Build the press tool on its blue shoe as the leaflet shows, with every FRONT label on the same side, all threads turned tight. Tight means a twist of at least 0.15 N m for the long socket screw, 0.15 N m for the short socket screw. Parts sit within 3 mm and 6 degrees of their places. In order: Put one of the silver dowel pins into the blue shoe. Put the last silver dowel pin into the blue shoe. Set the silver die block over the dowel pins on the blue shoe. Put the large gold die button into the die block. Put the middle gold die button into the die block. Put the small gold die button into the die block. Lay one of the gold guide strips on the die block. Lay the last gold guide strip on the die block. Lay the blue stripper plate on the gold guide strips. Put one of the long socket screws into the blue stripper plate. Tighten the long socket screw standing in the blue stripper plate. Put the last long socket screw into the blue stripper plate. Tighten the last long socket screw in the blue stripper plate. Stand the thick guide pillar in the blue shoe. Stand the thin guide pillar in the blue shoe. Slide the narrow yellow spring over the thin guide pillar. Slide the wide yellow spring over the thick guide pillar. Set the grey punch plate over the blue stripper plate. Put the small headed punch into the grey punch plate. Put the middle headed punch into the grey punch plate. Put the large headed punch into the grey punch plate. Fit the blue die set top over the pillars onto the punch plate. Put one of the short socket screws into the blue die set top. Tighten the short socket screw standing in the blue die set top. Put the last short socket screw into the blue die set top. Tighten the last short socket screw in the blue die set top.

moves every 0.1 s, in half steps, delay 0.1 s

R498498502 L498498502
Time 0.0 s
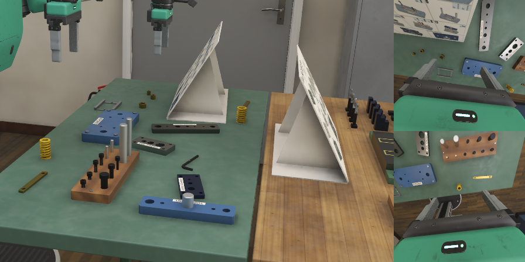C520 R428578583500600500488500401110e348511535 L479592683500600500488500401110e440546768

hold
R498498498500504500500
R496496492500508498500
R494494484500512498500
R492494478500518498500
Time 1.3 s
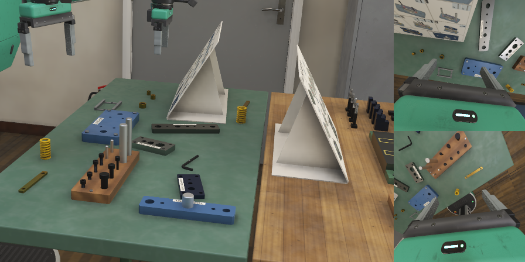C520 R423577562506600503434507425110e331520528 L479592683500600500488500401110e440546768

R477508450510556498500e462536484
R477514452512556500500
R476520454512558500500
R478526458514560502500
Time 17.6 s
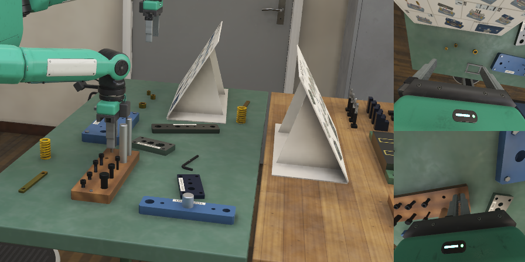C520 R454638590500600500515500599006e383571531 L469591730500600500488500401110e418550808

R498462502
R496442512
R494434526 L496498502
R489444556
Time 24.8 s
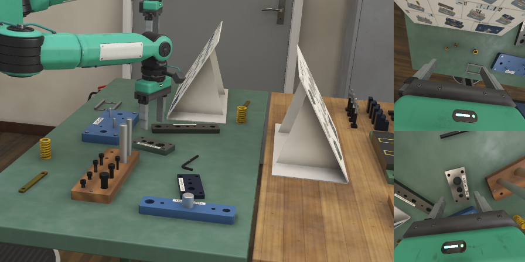C520 R479634614500600501454500411070e408570553 L468592730500600500488500401110e418551808

R498528500
hold
R498500500
hold
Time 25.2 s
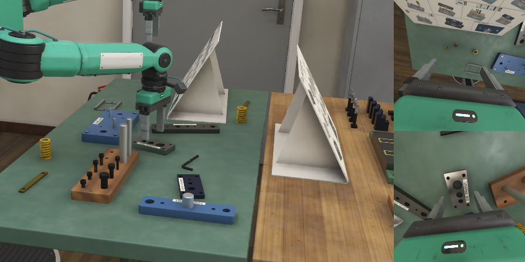C520 R479638614500600501456501410070e408572553 L468592730500600500488500401110e418551808

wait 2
R498510500
R498524500
R498532500
R498530500498500500500
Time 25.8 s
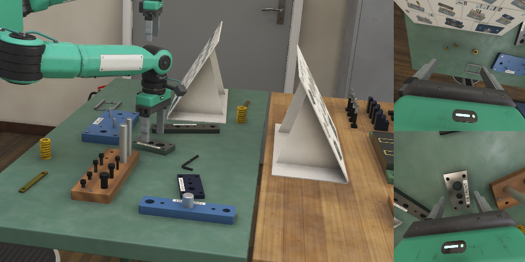C520 R479641614500600501456501410070e409574554 L468592730500600500488500401110e418551808

R498528500
R498522500500500500500
hold
R498502500
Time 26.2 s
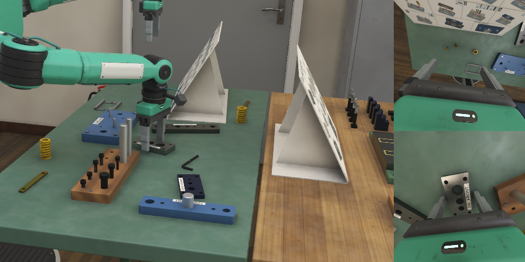C520 R479647614500600500456500410070e409576555 L468592730500600500488500401110e418551808

R498498500500500500460
R498498500500500500460
R498498500500500500460
R498498500500500500490
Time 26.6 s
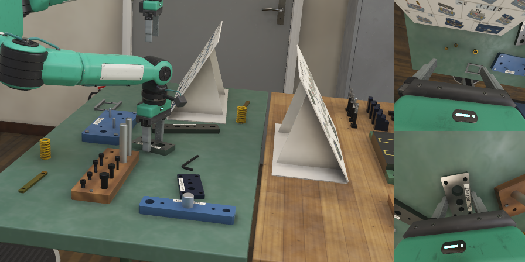C520 R479647614499600500456500410056e409576555 L468592730500600500488500401110e418551808

R498498500500500500490
R498498500500500500490
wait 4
R498482500
R494462502500502500500
R486434512500514500500
R472416526500528498500e498460494
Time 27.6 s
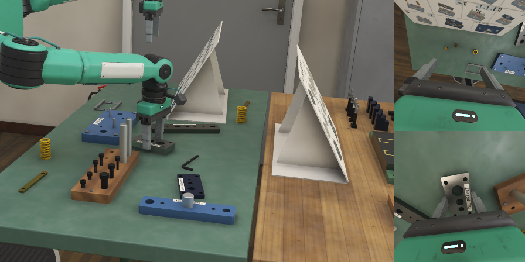C520 R479643614499600500454500411056e409573554 L469592730500600500488500401110e418551808

R454426544500548498500e502468500
R439448557500562500500e506480506
R433468565500570500500e508486508
R433472565500572500500
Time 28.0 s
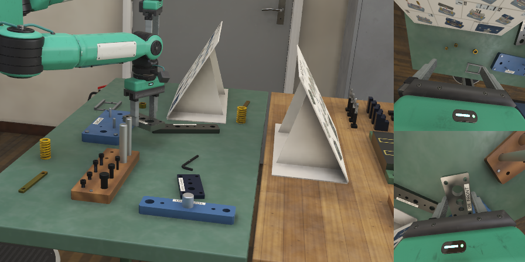C520 R469630624500600500425500434056e409568554 L468592730500600500488500401110e418551808

R433472567502572500500
R433470567502572500500
R433474563500568500500
R439480557500562500500
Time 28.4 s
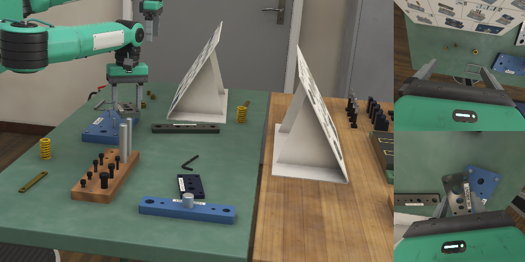C520 R455625638500600500402500482056e411566557 L468591730500600500488500401110e418551808

R452502545502550500500
R468524532502536500500
R482532514500518500500
R492524504500506500500 L498498498
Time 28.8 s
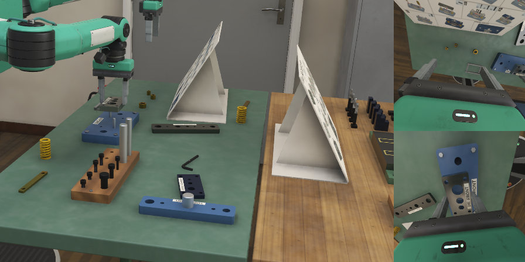C520 R447628647500600500401500514056e414569560 L468592730500600500488500401110e418551808

R496510500
hold
hold
hold
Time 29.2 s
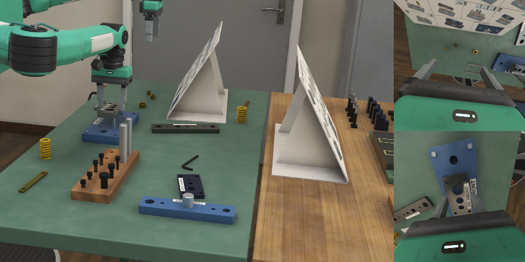C520 R446631647500600500401500515056e414570560 L469592730500600500488500401110e418551808

hold
R498498498502500500500
R498500500504500500500
R498502500506500500500
R498502498506500498500
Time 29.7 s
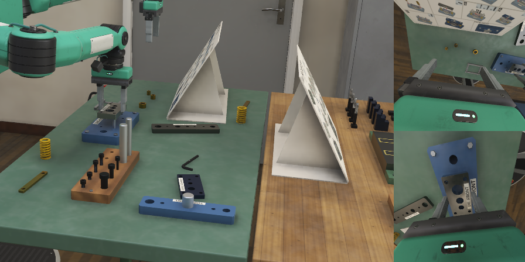C520 R446632647500600503401499515056e413571559 L469592730500600500488500401110e418551808

hold
hold
hold
hold
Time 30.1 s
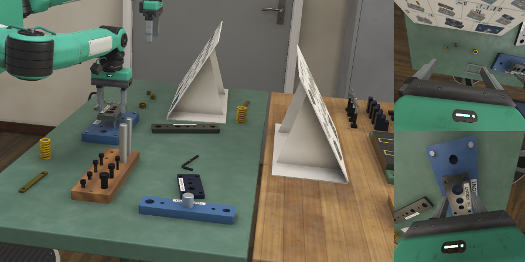C520 R446633647501600504401500515056e412571558 L469592730500600500488500401110e418551808

hold
R496504500
R496514500
R498520500
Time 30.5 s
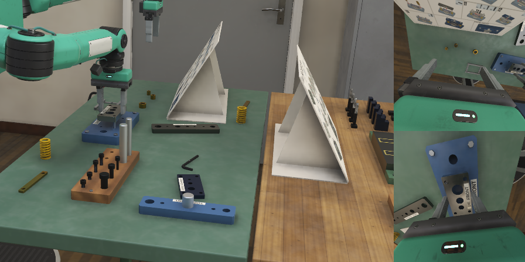C520 R446635647500600504401500515056e412572558 L469592730500600500488500401110e418551808

R498518498
R498512498
R498506500
R498500500
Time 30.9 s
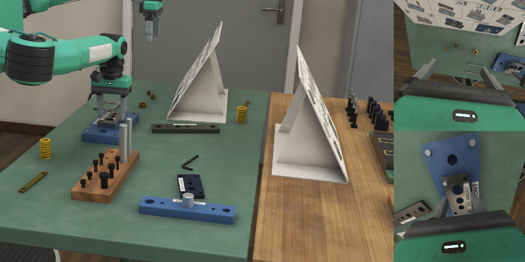C520 R446639647500600504401500515056e412575559 L469592730500600500488500401110e418551808

hold
hold
R498500500500500500510
R498500500500500500508
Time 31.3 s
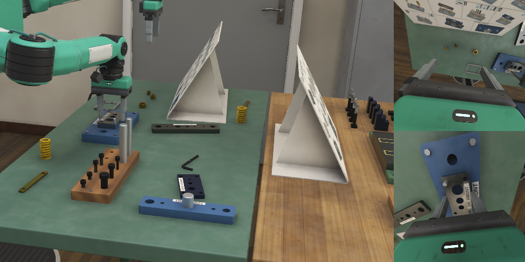C520 R446639647500600504401500515057e412575559 L468592730500600500488500401110e418551808

hold
R498500498
R498492498 L490496504
R498474498 L476494514
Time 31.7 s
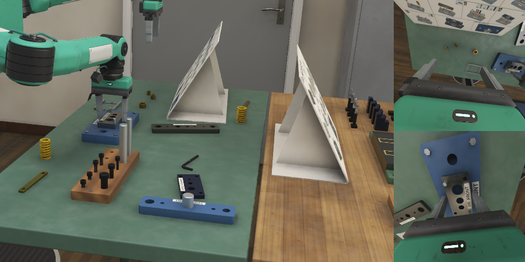C520 R446638647500600504401500515064e412575559 L468592730500600500488500401110e418551809

R500456512 L454492528e472498530
R506446536 L434488541e454496546
R513454562498500500474 L419486551
R521476584498498500500 L411488557
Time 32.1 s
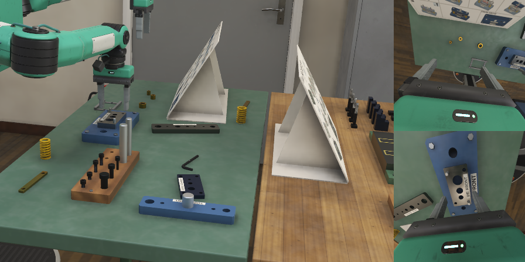C520 R448629654500600504401500515055e417570565 L456590738501600500488500401110e408551818

R527490594498498500500 L409486557
R525496598498498500500 L411486557500500502500
R525496596 L417490549
R525496596 L430502541
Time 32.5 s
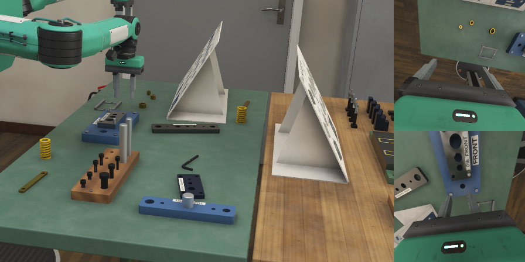C520 R454628675500600502401499514038e426569585 L438588750501600499488500401110e392555829

R525496596498498498500 L450512527
R525498596 L474520514
R525500594 L490518504
R525504590500498500500 L496510498
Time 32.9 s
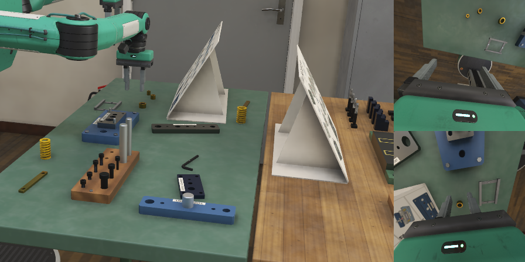C520 R460628695500600501401500513038e431569607 L431591755500600500488500401110e385558833

R519516576 L496500496
R511536550
R506544522
R502536504
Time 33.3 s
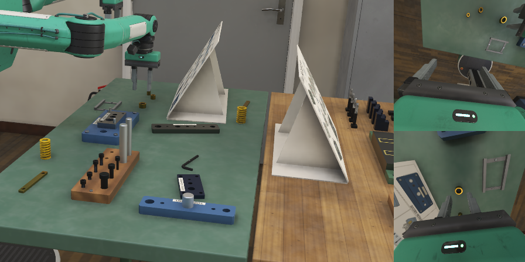C520 R463634707499600500401499512038e431573620 L431592755500600500488500401110e385558833

R500522498
R498508498
hold
hold
